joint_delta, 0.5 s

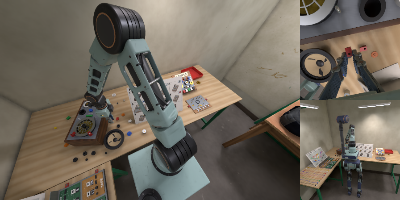R joints -9 38 26 117 -31 32 -14, 400 222 898, 0 0 -100, 95 -32 0, 15. Torso joints 419. Base. Head -24 52. Camera -12 104 1549, 56 -25 -79, -41 -91 0

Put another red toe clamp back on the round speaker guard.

R574450633434527652245495 B500500500 E500500
